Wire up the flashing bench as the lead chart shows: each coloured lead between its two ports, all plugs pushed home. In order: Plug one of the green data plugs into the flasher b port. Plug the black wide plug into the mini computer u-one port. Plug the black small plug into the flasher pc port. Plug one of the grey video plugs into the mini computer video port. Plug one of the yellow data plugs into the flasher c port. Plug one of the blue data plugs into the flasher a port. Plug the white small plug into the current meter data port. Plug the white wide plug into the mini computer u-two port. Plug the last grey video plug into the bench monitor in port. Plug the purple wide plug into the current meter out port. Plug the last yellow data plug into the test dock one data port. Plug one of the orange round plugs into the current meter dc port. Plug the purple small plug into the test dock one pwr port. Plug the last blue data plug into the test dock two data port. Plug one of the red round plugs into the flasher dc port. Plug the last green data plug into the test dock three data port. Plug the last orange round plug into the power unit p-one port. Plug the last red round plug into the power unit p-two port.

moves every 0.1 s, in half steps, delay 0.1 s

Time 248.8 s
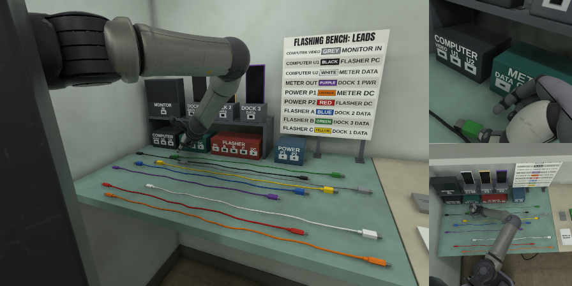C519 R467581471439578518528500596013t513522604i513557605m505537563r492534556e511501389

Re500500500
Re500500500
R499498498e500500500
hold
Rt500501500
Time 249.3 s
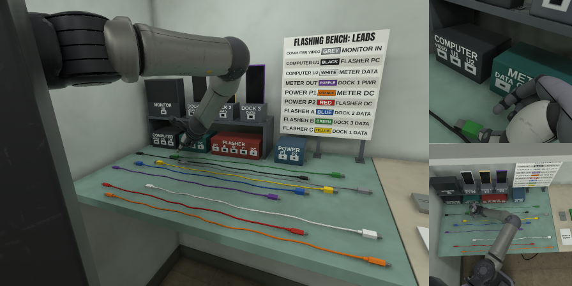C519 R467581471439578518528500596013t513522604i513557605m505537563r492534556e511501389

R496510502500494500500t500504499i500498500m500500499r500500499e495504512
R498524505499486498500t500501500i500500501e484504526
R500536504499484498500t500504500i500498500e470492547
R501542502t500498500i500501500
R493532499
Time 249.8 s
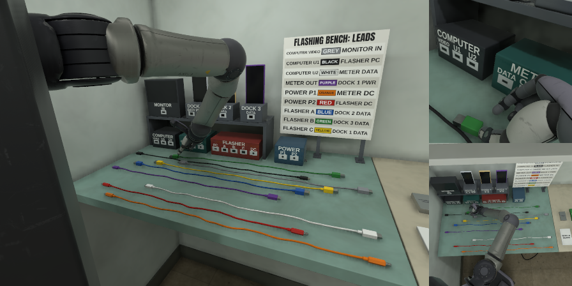C519 R467585472439578515523499597010t513524604i513556605m505537562r492534555e510501391

R484518495t500498500m500500501
R478506496
R476502497r500500501
R479500499
R487502500
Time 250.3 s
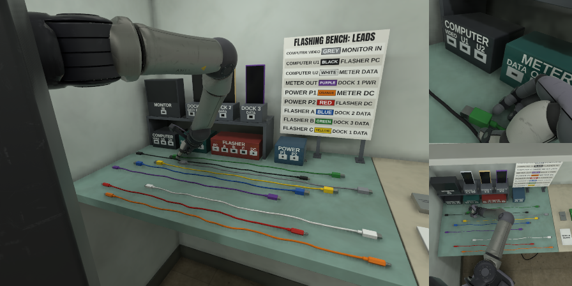C519 R464589472438578513520500598012t513523604i513557605m505536563r492534555e505500397

Ri500499500
hold
Rt500499501e484482522
hold
Rt499499501
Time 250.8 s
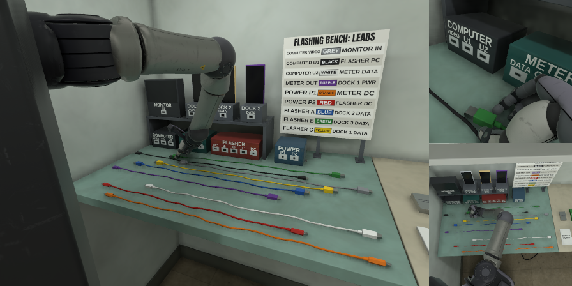C519 R463589472438578513520500598011t513523604i513557605m505536563r492534556e504500398

hold
Rt499499500
hold
Rt499506500i500495500
hold
Ri500495500
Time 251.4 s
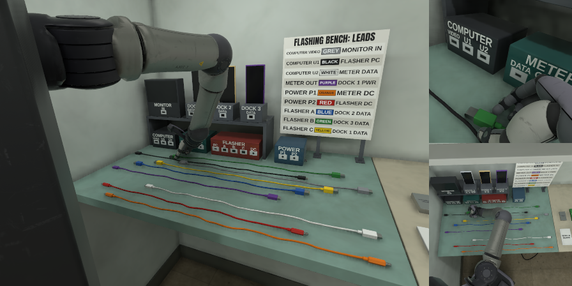C519 R463589472438578513520500598011t513523605i513556605m505536563r492534556e503498400

Rt500506499i500495500
Rt500504498i500497499
Rt501512496i502490496m500500498r500500498
Rt501515494i502486494m500500497
Rt501510497i502491497r500500497
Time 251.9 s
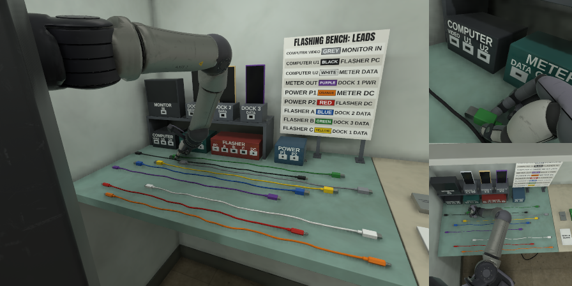C519 R463589472438578513520500598004t513528604i513552605m505537563r492534556e502498400

Ri501492498m500500497
R497492499m500500497r500500498
R497486499r500500498
R499478498
R499474498m500500497r500500498
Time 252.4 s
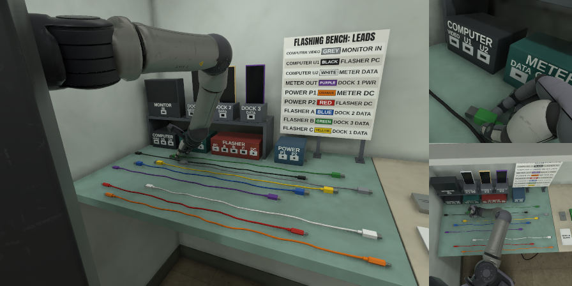C519 R463588472439578513520500598003t513529604i513552605m506537558r492534552e503498400

R498472496
R496472497r500500498
R496474497m500500498r500501498
R496480497
hold
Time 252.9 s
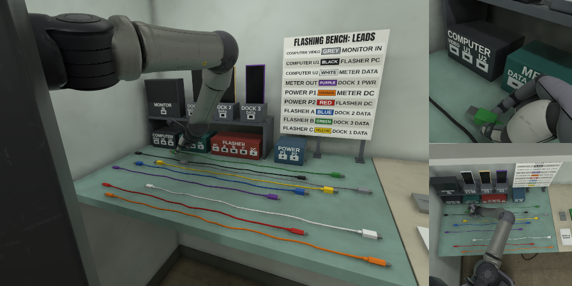C519 R463584472439578513520500598003t513529604i513552605m506537555r492534549e506497396

Rm500501498r500501498
hold
hold
R495494496501508502500
R496490493501520502500
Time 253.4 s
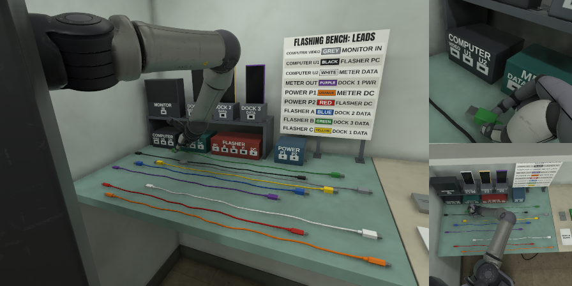C519 R463582472439578513520500598004t513529604i513552605m506538552r492536547e507496395

R498486492500532500500
R504486491499542498500
R510486488499548498500
R511486487499552498500i502489496r500501500
R509484486499552498500t500512496i502487495
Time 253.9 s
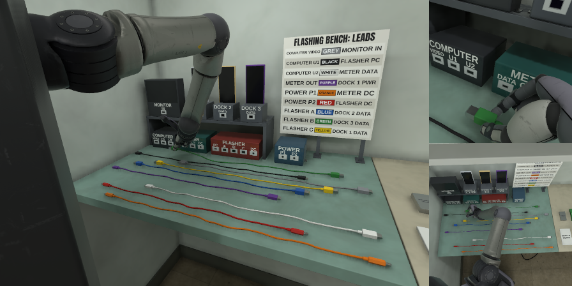C519 R463580471442577527543500590004t513529604i513552605m506538552r492536547e501487400

R507484487501552497500t501514495i503485495
R504484487501552497500t501517494i503484494
R503486485499552498500t501515495i502486495
R502486486500552500500t501512496i501488496
R502486486500552500500t502510497i501490497
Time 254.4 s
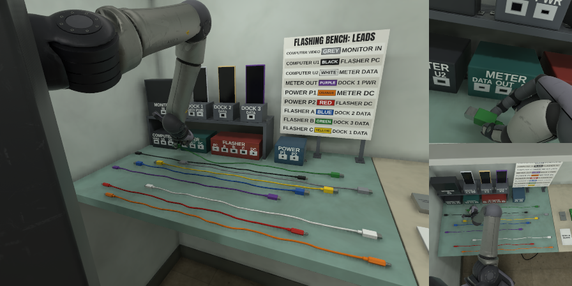C519 R465577469456578546572500569003t512529604i513551605m506538552r492537547e491479407

R501486488500552500500t502509497i502491497
R501484488499550498500
R501484488499550498500i501491497
R501484488499550498500
R501484488500552500500
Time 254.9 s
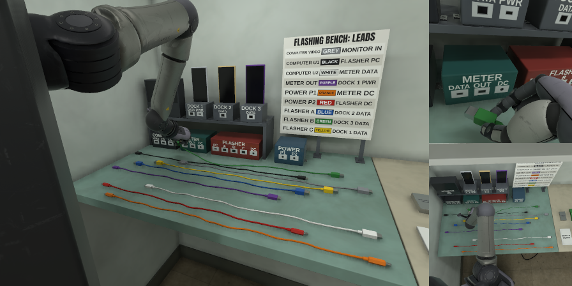C519 R467574467475578558592500540004t513529604i513551605m506538552r492537547e483476411

R500484491500552500500
R502486490500552500500
R502486490500552500500
R507486487500550500500
R516488483500550500500
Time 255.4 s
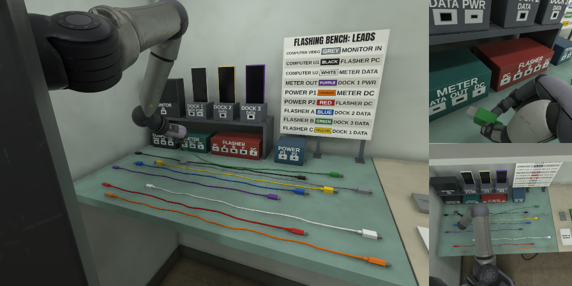C519 R468572466497578563600500505004t513529604i513551605m506538552r492537547e477476413

R544494468500546500500
R575502454500540500500
R603506442500534500500
R617508434500530500500
R622510432500528500500
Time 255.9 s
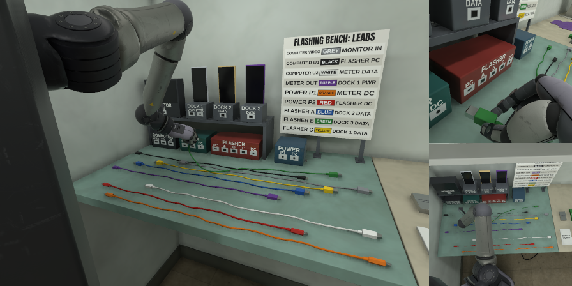C519 R481571459515578561597500476004t513529604i513551605m506538552r492537547e480477412

R622514432500526500500
R619526438500524500500
R610538451499520498500
R589542480499514498500
R564538510
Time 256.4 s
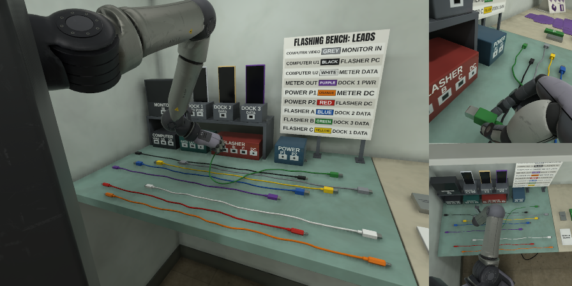C519 R505576447525578558592500460004t513529604i513551605m506538552r492537547e494478405

R535524520
R516512514500502500500
R505502504
hold
hold
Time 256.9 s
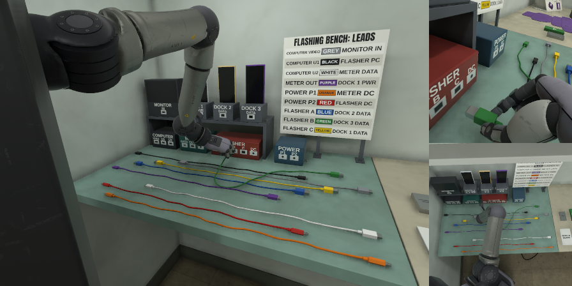C519 R512581449526578557591500458004t513529604i513551605m506538552r492537547e496482405

R499508512499500494500
R503518523497502490500
R508518532
R510512531
R507504521
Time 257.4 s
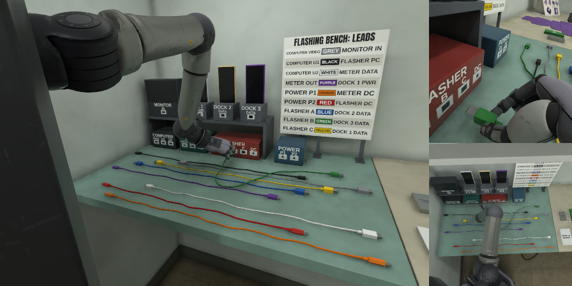C519 R513583453530578556590496457004t513529604i513551605m506538552r492537547e493486407

hold
R501498502
hold
hold
R502498504
R505498506
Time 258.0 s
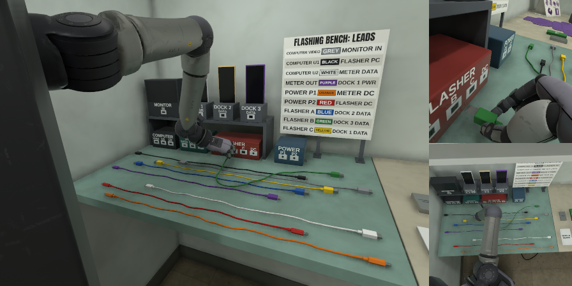C519 R514583455530578556590496457004t513529604i513551605m506538552r492537547e492487408

R505498509
R505496509498498501500
R502498508
R504498507
R503498505
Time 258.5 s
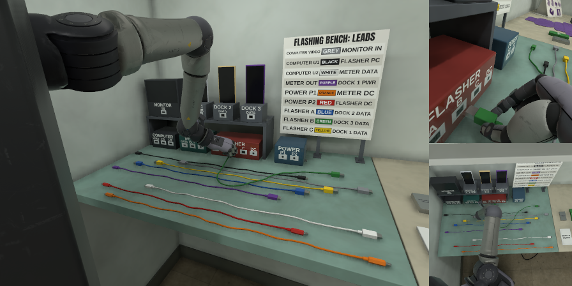C519 R515583457529578555591496458004t513529604i513551605m506538552r492537547e492487408

hold
R499498503
hold
hold
hold
R501498502t501511497i502489496m500500501
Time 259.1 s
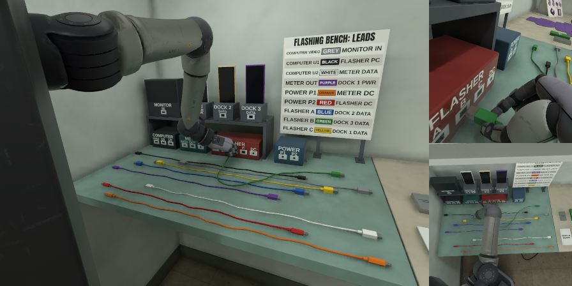C519 R515583458529578555591496458004t513529604i513551605m506538552r492537547e492487408

R500496504t501518494i503483493r500499500
R500496509t502520493i504481492
R500498509t502520492
R502498508
R501498511t505520492i495479490
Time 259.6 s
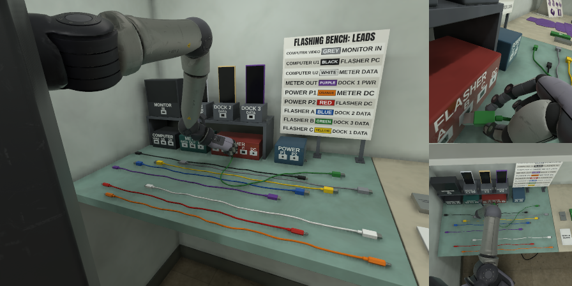C519 R516583459529578555590496458000t509532603i524549605m506538553r492536547e491488409

R499498512t509517493i493480490r500501500
R500498509t513514495i494482491m500500499
Rt516515494
Rt518522490i502479490
Rt519529486i505477488
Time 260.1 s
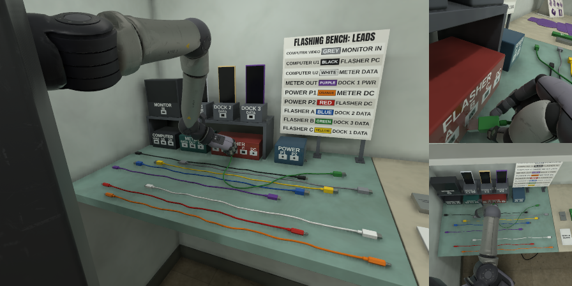C519 R516583460529578555591496458002t505529603i513549604m506538552r492537547e491488409

Rt519533483i506474486
Rt512535481i506469481
Rt513538477i507466477
Rt514539475i508465475
R497500495t516536479i507468478
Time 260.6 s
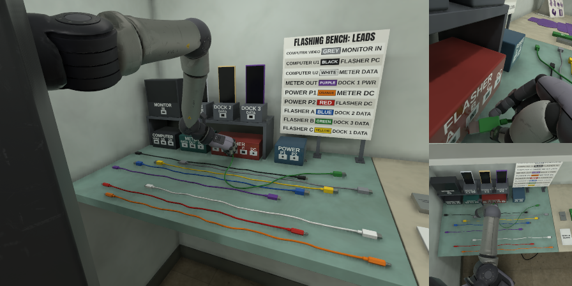C519 R516583461529578555591496458000t499533601i515546604m506538552r492537547e491488409

R494498492t513516495i502486492
Rt502481509i496524514m500499501r500500501
Rt499470510i494535518m500498505r500499504
R499498498t502474507i495531512m500497507r500497505
Rm500499504r500498506
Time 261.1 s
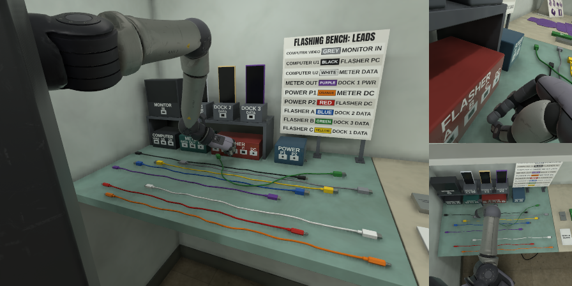C519 R516583460529578555591496458000t505532603i514546604m506538554r492536549e491488409

Rt506493501i499507501m500498504r500499505
Rm499499503r500500503
Rr500500502
hold
Rt501500500m500501501
Rm500501501
hold
R497496495m500501501
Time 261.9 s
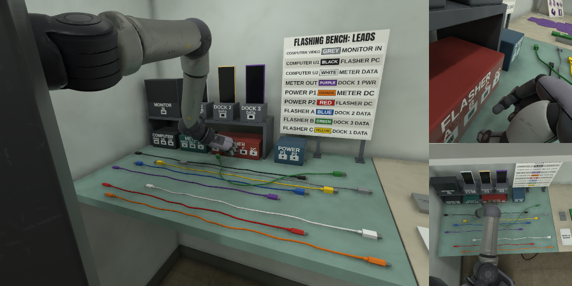C519 R516583460529578555591496458014t512521604i513557605m505536561r492534555e491488409

R489488479
R479478459t500499500i500501500m500500501
R469468437
R462460423
R463460425
